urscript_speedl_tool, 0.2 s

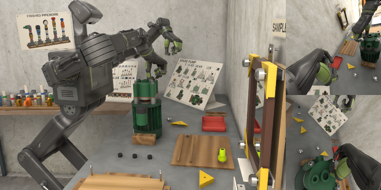R 46 229 1138, 0 100 0, 73 0 68, 7, tips 18 31 106, 18 63 108, 6 44 74, -10 40 66, -21 40 59. L 144 150 1369, -9 97 -24, -57 15 81, 8, tips 18 -30 106, 18 -64 108, 6 -44 74, -10 -40 66, -22 -39 60. Base. Camera 487, -1 25 97, 100 5 0

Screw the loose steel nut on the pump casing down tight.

speedl(in_tool([-0.001, 0.004, 0.000, 0.02, -0.01, -1.16]), a=5) # right
rq_move(236) # right
set_thumb([0.000, 0.000, 0.000]) # right
set_index([0.000, 0.000, 0.000]) # right
set_middle([0.000, 0.000, 0.000]) # right
set_ring([0.000, 0.000, 0.000]) # right
set_little([0.000, 0.000, 0.000]) # right
speedl(in_tool([-0.002, -0.002, 0.001, 0.00, 0.00, 0.00]), a=5) # left
rq_move(232) # left
set_thumb([0.000, 0.000, 0.000]) # left
set_index([0.000, 0.000, 0.000]) # left
set_middle([0.000, 0.000, 0.000]) # left
set_ring([0.000, 0.000, 0.000]) # left
set_little([0.000, 0.000, 0.000]) # left
set_base([0.000, 0.000, 0.00])
